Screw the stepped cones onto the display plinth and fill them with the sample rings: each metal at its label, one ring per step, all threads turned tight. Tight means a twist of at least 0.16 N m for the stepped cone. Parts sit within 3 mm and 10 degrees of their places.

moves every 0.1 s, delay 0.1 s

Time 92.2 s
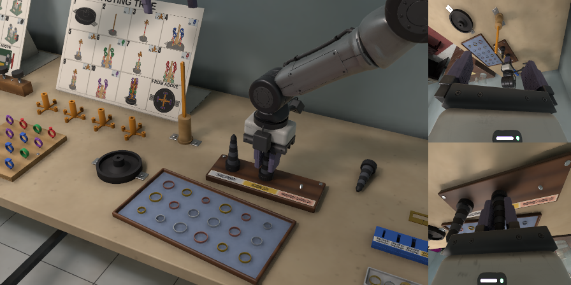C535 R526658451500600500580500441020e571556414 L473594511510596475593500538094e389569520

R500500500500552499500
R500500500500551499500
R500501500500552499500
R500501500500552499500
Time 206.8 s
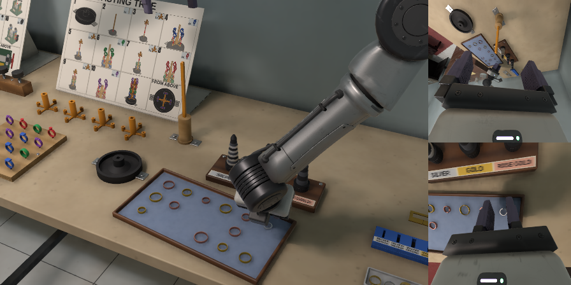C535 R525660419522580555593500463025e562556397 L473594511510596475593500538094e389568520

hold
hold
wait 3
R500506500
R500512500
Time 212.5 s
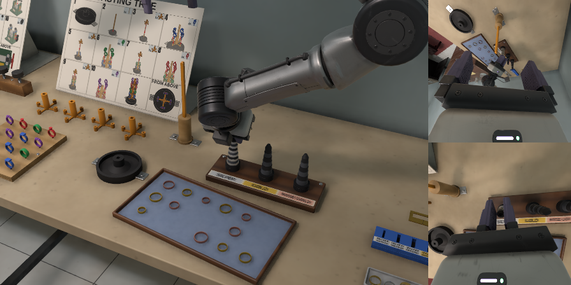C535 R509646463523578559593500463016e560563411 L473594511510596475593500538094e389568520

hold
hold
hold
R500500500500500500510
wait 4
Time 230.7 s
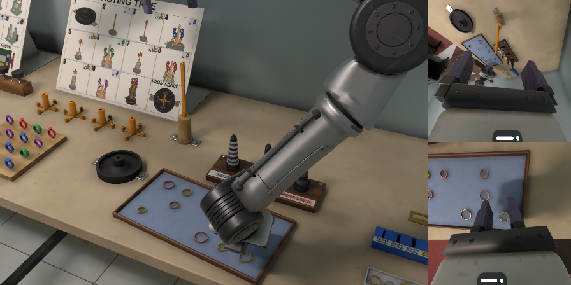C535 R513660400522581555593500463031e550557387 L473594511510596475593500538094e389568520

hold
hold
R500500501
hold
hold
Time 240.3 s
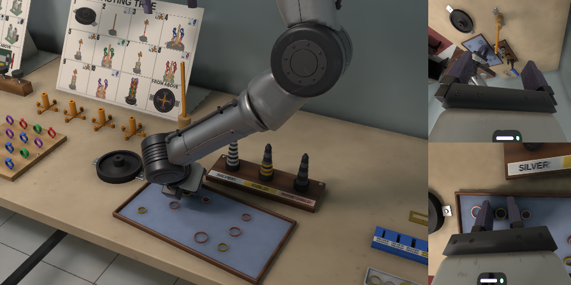C535 R484667445522581555593500463029e532573405 L473594511510596475593500538094e389568520

R500500500499500500489
hold
hold
hold
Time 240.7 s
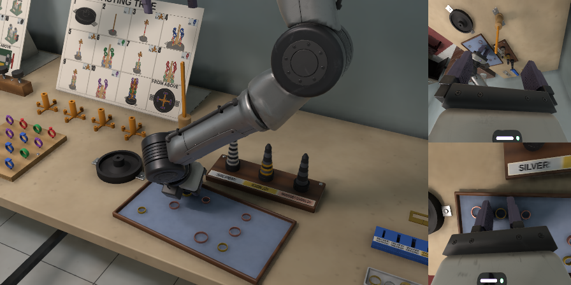C535 R484667445522581554593500463029e532573405 L473594511510596475593500538094e389568520

hold
hold
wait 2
R503491501
R508481502
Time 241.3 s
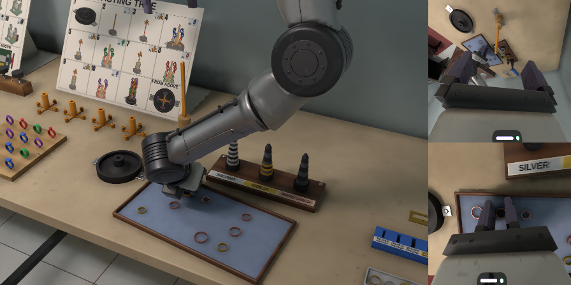C535 R484667445522581554593500463021e532573405 L473594511510596475593500538094e389568520

R522474505e532488496
R532470508
R539469510
R540470510
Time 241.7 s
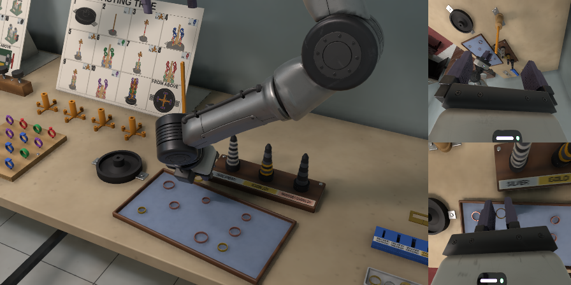C535 R492656446522581554593500463021e544568402 L473594511510596475593500538094e389568520

R541471511501500500500
R542473512
R544479511
R545485512
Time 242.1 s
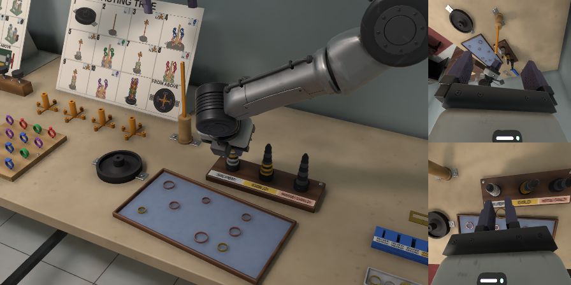C535 R510643451522581554593500463021e562558401 L473594511510596475593500538094e389568520

R537492510
R526497506
R513500503
hold
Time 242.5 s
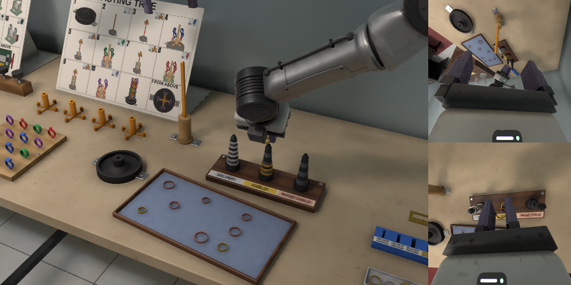C535 R526639454522581555593500463021e573549402 L473594511510596475593500538094e389568520

hold
R500500500
hold
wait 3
R500509500496500501500
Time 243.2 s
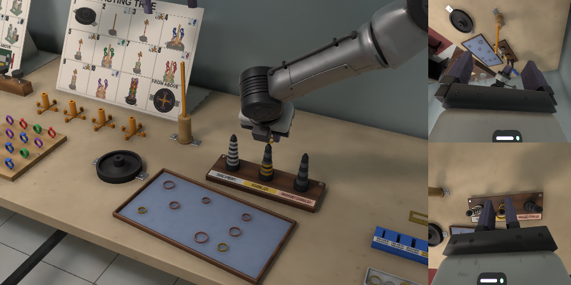C535 R527639455522581555593500463021e573549402 L473594511510596475593500538094e389568520

R500517501492500503500
R500520502491500504500
R501519501492500503500
R501514501495500502500
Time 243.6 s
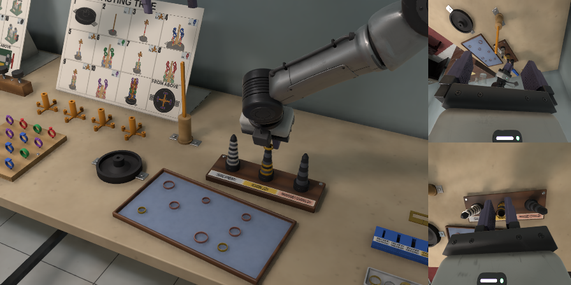C535 R527646455518587546593500463021e572551406 L473594511510596475593500538094e389568520

R500508501
R500504500501500499500
R499502498504500498500
R499501498510500496500e493504494
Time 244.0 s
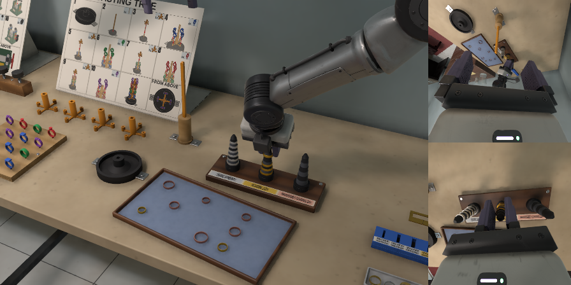C535 R527649455518588545593500463021e571553406 L473594511510596475593500538094e389568520

R499502499515500495490
R499503499511500496490
R500504500505500498490
hold
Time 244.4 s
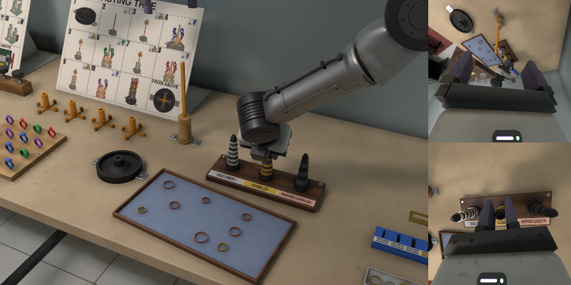C535 R527650454523579557593500463021e568555404 L473594511510596475593500538094e389568520

R500501500
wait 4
R500500500500500500510
hold
hold
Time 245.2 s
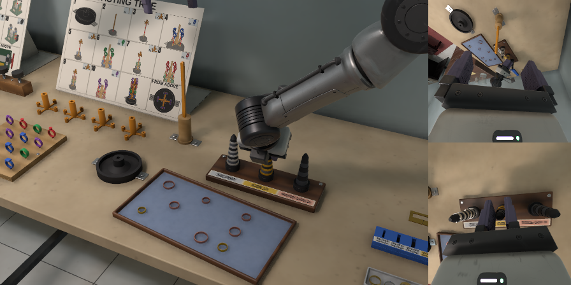C535 R527651455523578558593500463020e567555404 L473594511510596475593500538094e389568520

hold
hold
hold
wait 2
R497499491
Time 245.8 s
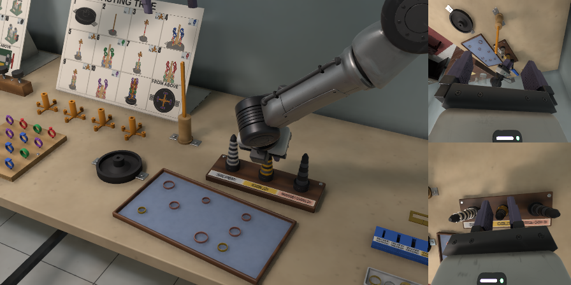C535 R527651455523578558593500463030e567555404 L473594511510596475593500538094e389568520

R492498479
R486498465
R482500457500500500497
R479505454
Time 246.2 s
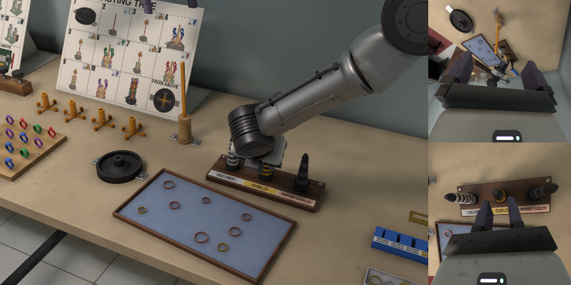C535 R522651441523578558593500463030e564554397 L473594511510596475593500538094e389568520

R476510455499500501500
R476513456498500501500
R477513456498500501500e478508489
R476513455498500501500
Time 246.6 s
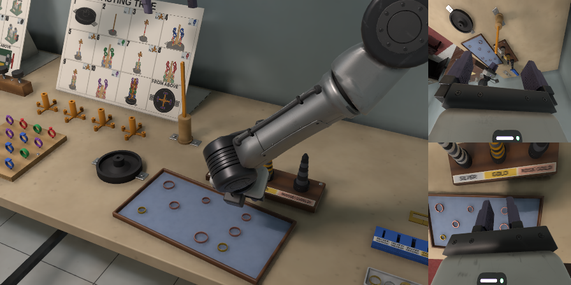C535 R512655424523579557593500463027e557556392 L473594511510596475593500538094e389568520

R477512458498500500500
R481510466498500500500
R488507477
R495504488
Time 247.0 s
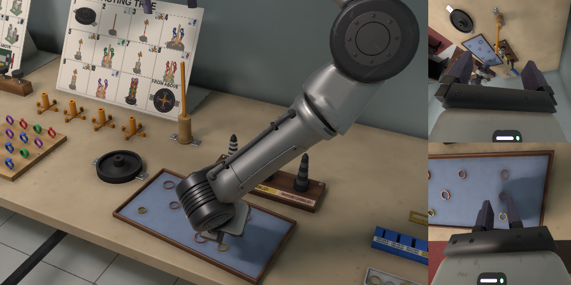C535 R503660407522581555593500463027e545560387 L473594511510596475593500538094e389568520

R498501496
hold
hold
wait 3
R500506500
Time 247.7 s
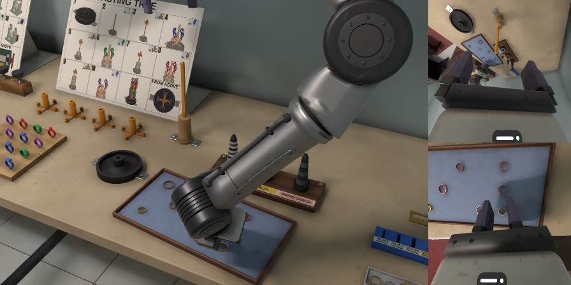C535 R502660406522581555593500463027e544560387 L473594511510596475593500538094e389568520

R501512500
R500515500
R500513500
R500508500
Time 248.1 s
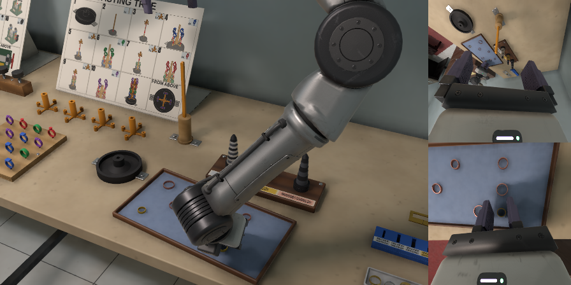C535 R502664406522581555593500463027e541562388 L473594511510596475593500538094e389568520

hold
hold
R500500500500500500489
hold
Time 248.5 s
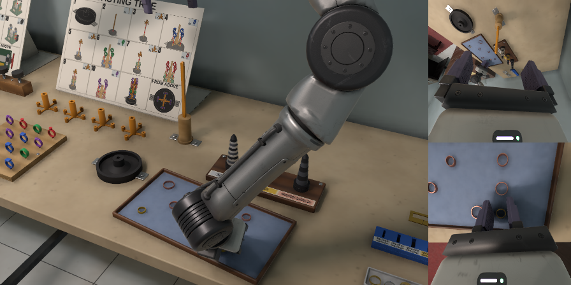C535 R502666406522581555593500463027e540563389 L473594511510596475593500538094e389568520

hold
hold
hold
hold
R502491504
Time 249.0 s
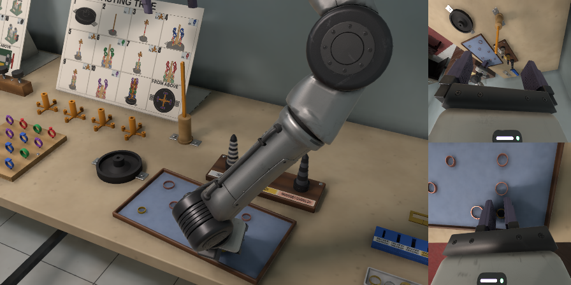C535 R502667406522581555593500463019e540563389 L473594511510596475593500538094e389568520

R504482509
R511477519
R516475531
R519475538500500500500e533487510
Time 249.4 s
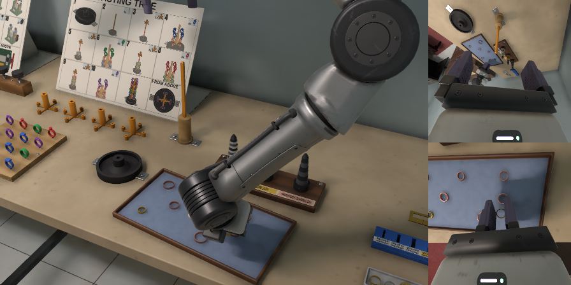C535 R507657414522581555593500463019e550558388 L473594511510596475593500538094e389568520

R519476539e531488512
R519477539e528488511
R519477539e525488511
R519478540e523489512
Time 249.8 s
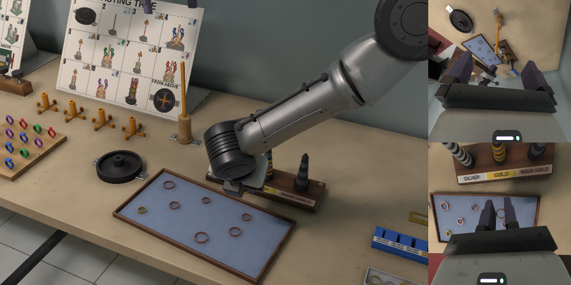C535 R515647431522581554593500463019e563553393 L473594511510596475593500538094e389568520

R519480540e522490514
R520484541
R520489541
R516495533
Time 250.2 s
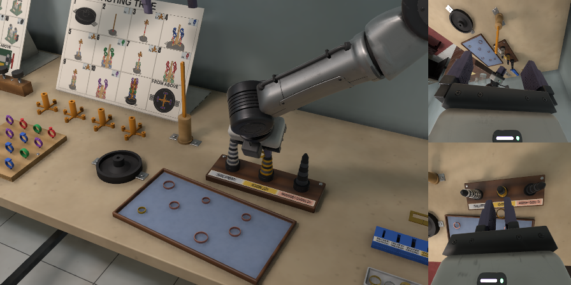C535 R523640446522581554593500463019e570550398 L473594511510596475593500538094e389568520

R511498523
R505499511
hold
hold
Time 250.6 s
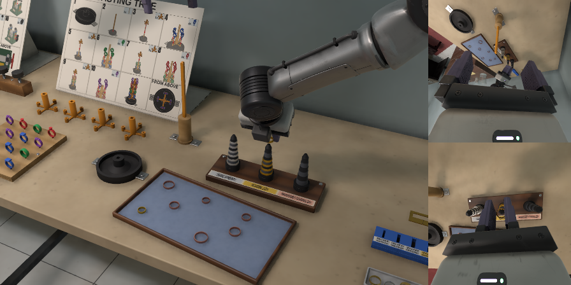C535 R527639455522581554593500463019e573549402 L473594511510596475593500538094e389568520

hold
hold
hold
R500503500498500501500
R500507501496500502500
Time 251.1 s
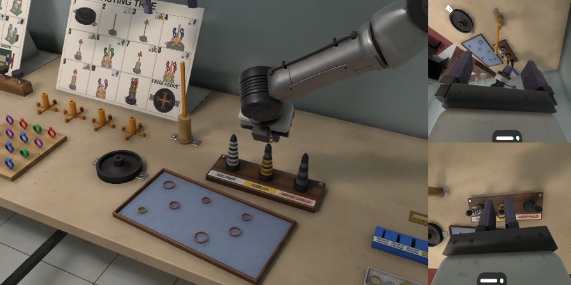C535 R527639454521582554593500463019e573549402 L473594511510596475593500538094e389568520

R501511502494500503500
R501514501491500503500
R500512501492500503500
R500508501495500502500
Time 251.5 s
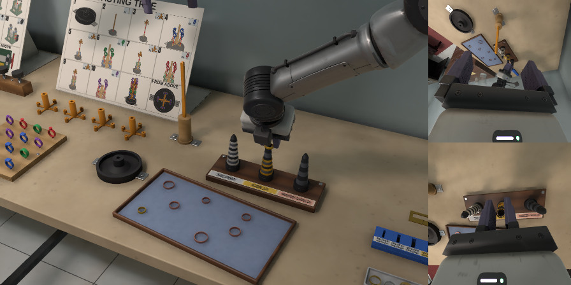C535 R528644455518587546593500463019e573550404 L473594511510596475593500538094e389568520

R500506500
R500505501
R500503499502500499500
R500501498505500498500
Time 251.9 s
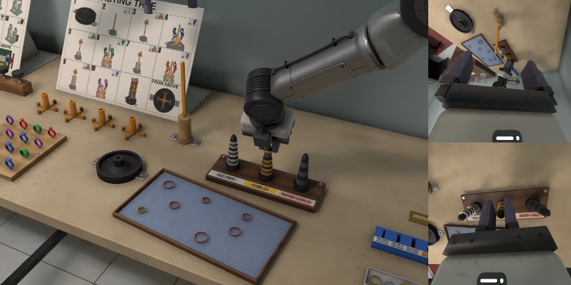C535 R527647455518588544593500463019e573551406 L473594511510596475593500538094e389568520

R499502498510500496500
R499502499514500495490
R499503499511500496490
R500504500505500498490
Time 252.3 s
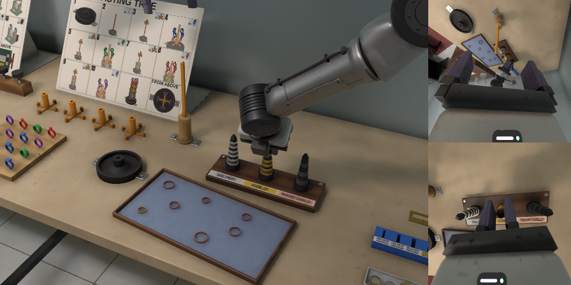C535 R527648454523579557593500463019e568553402 L473594511510596475593500538094e389568520

R500503500
R500501500
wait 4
R500500500500500500510
hold
hold
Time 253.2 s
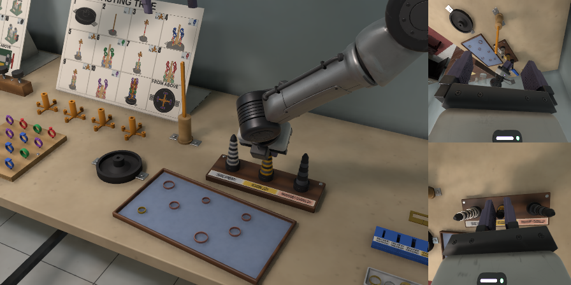C535 R527648455523578558593500463018e568554402 L473594511510596475593500538094e389568520

hold
hold
hold
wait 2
R497499491
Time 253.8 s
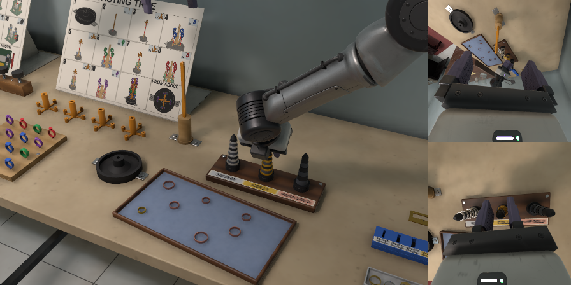C535 R527649455523578558593500463028e568554402 L473594511510596475593500538094e389568520

R492498480
R484498469
R476499465500500500497
R464503473
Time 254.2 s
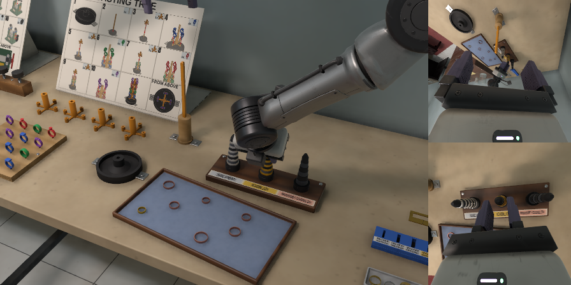C535 R522648445523578558593500463028e564554396 L473594511510596475593500538094e389568520

R455508484
R451511491499501501500e466522499
R452511491
R452510492498500500500
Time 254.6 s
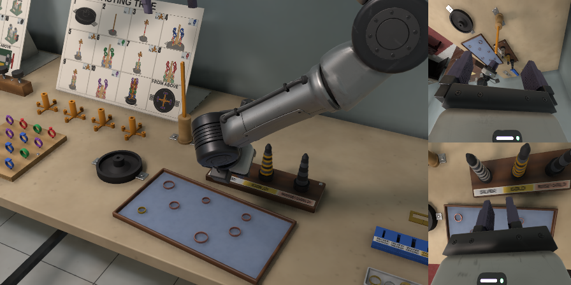C535 R503651438523579557593500462025e550562395 L473594511510596475593500538094e389568520

R451510491
R451511492499500501500
R452511491499500501500
R451510491
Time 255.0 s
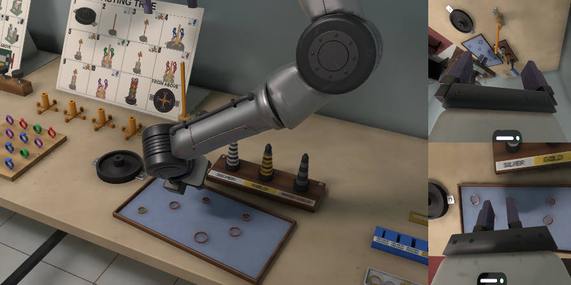C535 R481656435523580556593500462025e531569395 L473594511510596475593500538094e389568520

R453510492498500500500
R463508493
R475505495499500501500
R488503498
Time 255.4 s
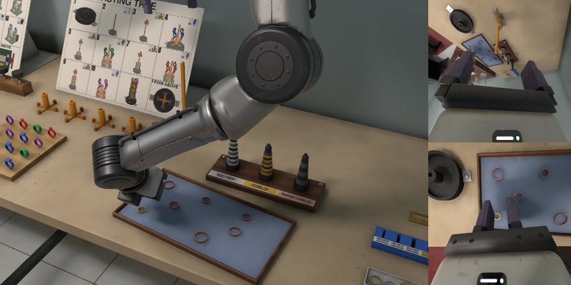C535 R463660431523581555593500462025e516572396 L473594511510596475593500538094e389568520

R496501500
hold
hold
hold
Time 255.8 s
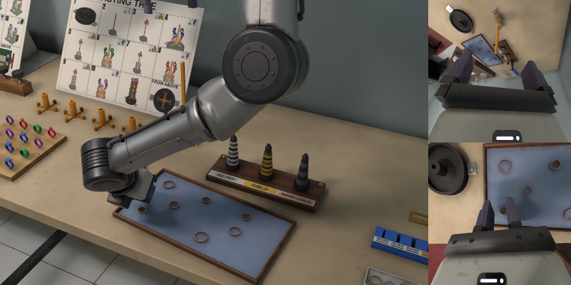C535 R461660431522581555593500462025e515572396 L473594511510596475593500538094e389568520

hold
hold
R501506499
R501512499
R501514500
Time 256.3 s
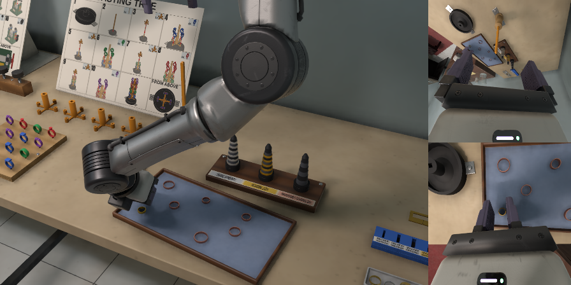C535 R461662431522581554593500462025e514573396 L473594511510596475593500538094e389568520

R501513500
R501508499
hold
hold
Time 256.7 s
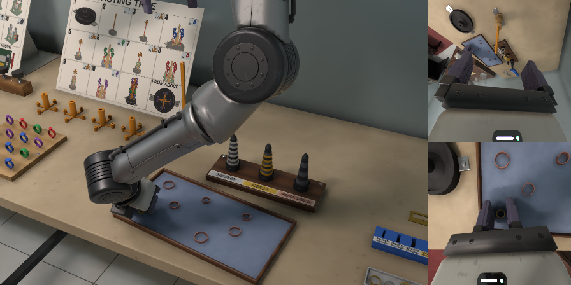C535 R462666431522581555593500462025e512574399 L473594511510596475593500538094e389568520

R500500500500500500489
hold
hold
hold
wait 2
